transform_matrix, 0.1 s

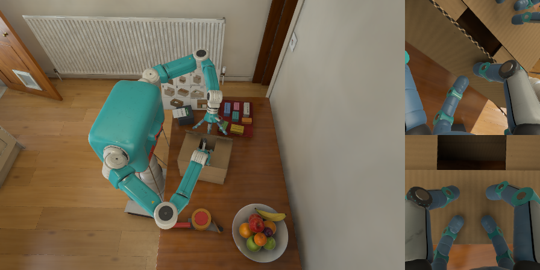R 404 -41 978, 4 55 -84, 69 -62 -37, 40, tips 0 -28 123, 29 0 123, 0 25 122, -24 0 122. L 408 90 1026, -4 -47 -88, -4 -88 47, 13, tips 0 10 121, 96 0 109, 0 -16 123, -90 0 114. Base. Camera 491 -665 2129, -9 55 -83, 98 17 1
right matrix: 0.722 0.691 0.036 0.404 0.564 -0.619 0.547 -0.041 0.400 -0.374 -0.837 0.978; gripper: 0.040; thumb: 0.000 -0.028 0.123; index: 0.029 0.000 0.123; middle: 0.000 0.025 0.122; ring: -0.024 0.000 0.122
left matrix: 0.999 -0.038 -0.035 0.408 -0.050 -0.884 -0.466 0.090 -0.014 0.467 -0.884 1.026; gripper: 0.013; thumb: 0.000 0.010 0.121; index: 0.096 0.000 0.109; middle: 0.000 -0.016 0.123; ring: -0.090 0.000 0.114
base: 0.000 0.000 0.000

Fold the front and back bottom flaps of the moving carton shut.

right matrix: 0.721 0.693 0.027 0.404 0.567 -0.611 0.553 -0.039 0.399 -0.383 -0.833 0.968; gripper: 0.054; thumb: 0.000 -0.029 0.123; middle: 0.000 0.039 0.126; ring: -0.041 0.000 0.127
left matrix: 0.999 -0.039 -0.036 0.409 -0.051 -0.882 -0.468 0.075 -0.013 0.469 -0.883 1.021; gripper: 0.025; thumb: 0.000 0.023 0.126; index: 0.097 0.000 0.109; ring: -0.094 0.000 0.110
